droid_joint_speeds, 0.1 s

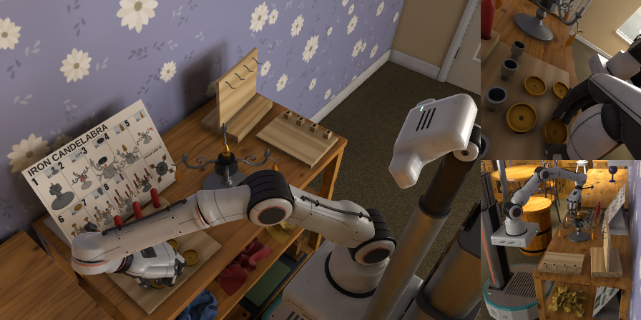R joints -50 46 66 -58 130 115, 464 392 31, 0 0 -100, -36 -93 0, 46, tips 21 32 177, 34 99 178, 9 100 178, -14 57 85, -30 57 77. Torso joints 381. Base. Camera -103 727 1154, 44 -53 -72, -76 -65 1

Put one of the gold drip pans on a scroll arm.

[0.01, -0.06, -0.02, -0.12, 0.13, -0.16, 0.77, 0.000, 0.000, 0.000, 0.000, 0.000, 0.000, 0.000, 0.000, 0.000, 0.000, 0.003, -0.019, -0.003, 0.005, -0.015, 0.001, 0.000, 0.000, 0.00]
